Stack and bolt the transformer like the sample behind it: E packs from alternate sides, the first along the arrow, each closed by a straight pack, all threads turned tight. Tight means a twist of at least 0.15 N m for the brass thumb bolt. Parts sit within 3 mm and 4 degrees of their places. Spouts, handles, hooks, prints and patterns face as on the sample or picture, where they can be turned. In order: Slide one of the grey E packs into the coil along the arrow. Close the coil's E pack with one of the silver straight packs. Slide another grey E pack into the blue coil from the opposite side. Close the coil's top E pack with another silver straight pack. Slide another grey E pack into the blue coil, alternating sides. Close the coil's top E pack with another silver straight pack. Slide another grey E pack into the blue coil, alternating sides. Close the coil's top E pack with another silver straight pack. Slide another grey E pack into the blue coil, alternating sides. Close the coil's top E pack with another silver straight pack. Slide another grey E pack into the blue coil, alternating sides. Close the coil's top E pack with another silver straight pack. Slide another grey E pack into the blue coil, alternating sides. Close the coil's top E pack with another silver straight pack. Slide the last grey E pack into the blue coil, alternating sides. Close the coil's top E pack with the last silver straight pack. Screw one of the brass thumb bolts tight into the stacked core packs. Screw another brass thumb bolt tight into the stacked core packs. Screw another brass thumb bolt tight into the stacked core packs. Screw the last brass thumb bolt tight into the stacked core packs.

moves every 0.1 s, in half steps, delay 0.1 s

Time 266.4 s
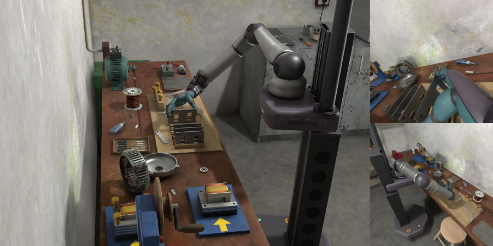C527 R501723702513547413402491480096t514481619i521615619m504609623r487610620l472604602e582642742

R496516515545500508500
R501516497545500506500
R504516485545500506500
R504514480545502508500
R503514479545502508500t500506501m499496501
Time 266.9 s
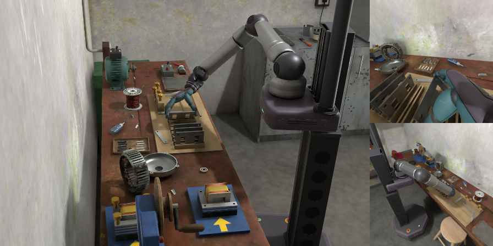C527 R499729707510575434403493477096t515481619i521615619m504609623r487609621l472604602e582631740

R504512480545500508500
R504514480545500506500
R503514483545500506500
R503516483545500508500
R504516485545500508500t498506502r501497501
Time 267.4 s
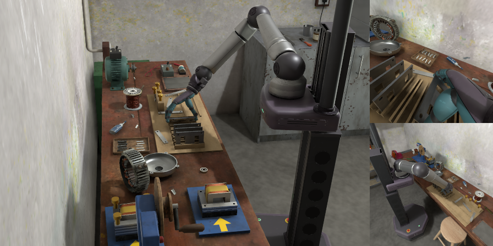C527 R500733704505593463403496476096t516481619i521614619m503609623r487609621l472604602e582622737

R504518485545500508500
R503518488545500506500
R502520490546500505500
R503518492545500508500
R501518493544500509500t497506502i501490504m500497501
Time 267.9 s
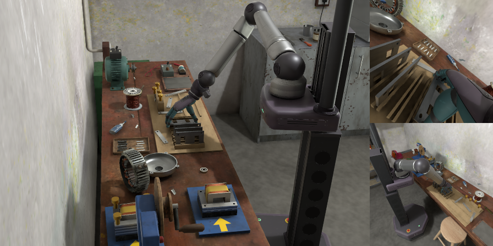C527 R500739702500600497403499475096t515481619i521614619m504609624r488609621l472604602e576618734

R502518495540500506500t498505501i501493503m500498500
R503512497528500503500t499502500i500498501m500499500r500499500
Rt500499499i499501499m500501499r500501499l500501499
Rt500497498i500503498m500503498r500503498l500503498
Rt501495498i500504497m500505497r500505497l500506496
